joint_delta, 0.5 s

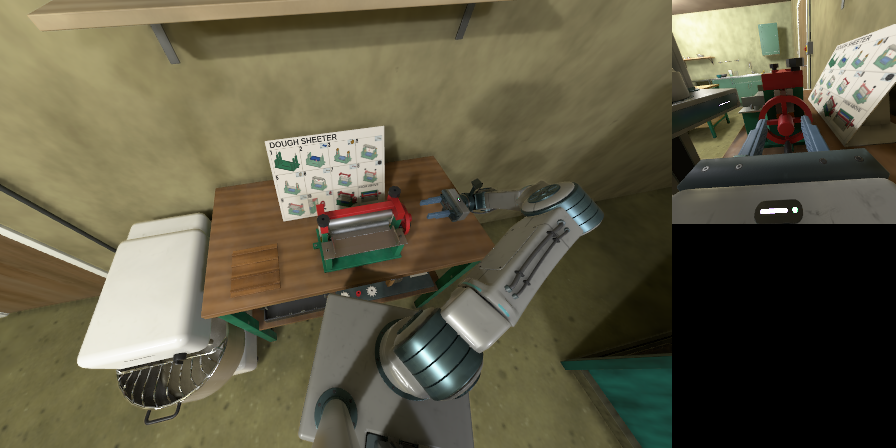R joints 41 73 25 75 33 105 39, 517 -52 120, -39 92 0, 92 39 -1, 48. Torso joints 586. Base. Head 11 56. Camera -7 164 735, 54 11 -83, 20 -98 0

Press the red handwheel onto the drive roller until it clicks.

done
